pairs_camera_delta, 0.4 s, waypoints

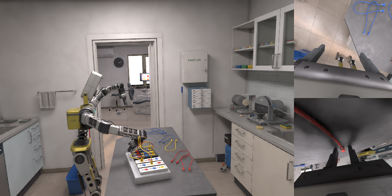R -132 417 1712, -47 64 60, -70 13 -70, 32. L -224 68 2222, 27 94 18, 25 11 -96, 110. Base. Camera 679, -4 -99 -15

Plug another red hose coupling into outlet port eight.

R: position x=+0 y=+1 z=+0 rotation rx=+0.0 ry=+0.3 rz=+0.1 grip=-32 | L: position x=+0 y=+0 z=+0 | base forward=+0 left=+0 turn_left=+0.0
